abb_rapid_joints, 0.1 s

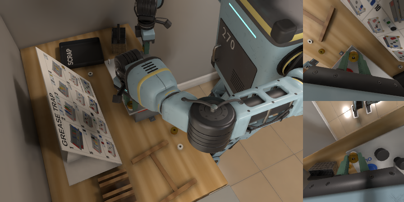R joints 77 58 -74 129 78 -95 72, 342 -245 985, 0 -1 -100, 6 100 -1, 27. L joints 102 14 -102 87 92 -79 -71, 467 29 985, 0 0 -100, 60 -80 0, 27. Torso joints 506. Base. Camera 559 524 1705, -19 -55 -81, -96 26 5
T_ROB_R: MoveAbsJ [77.0,57.8,-73.9,128.7,77.8,-94.8,72.2], vmax, fine, tool0;
T_ROB_R: g_MoveTo 27.0;
T_ROB_L: MoveAbsJ [101.9,14.4,-101.5,86.6,92.1,-79.0,-71.2], vmax, fine, tool0;
T_ROB_L: g_MoveTo 27.0;
Set_torso [505.8];
Set_base [0.0,0.0,0.0];

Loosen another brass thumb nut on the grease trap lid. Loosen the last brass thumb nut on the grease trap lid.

T_ROB_R: MoveAbsJ [78.2,57.7,-75.1,128.3,78.4,-94.3,42.0], vmax, fine, tool0;
T_ROB_R: g_MoveTo 22.1;
T_ROB_L: MoveAbsJ [102.5,14.3,-102.2,86.6,92.7,-78.5,-41.0], vmax, fine, tool0;
T_ROB_L: g_MoveTo 22.1;
Set_base [-0.1,-0.2,0.0];
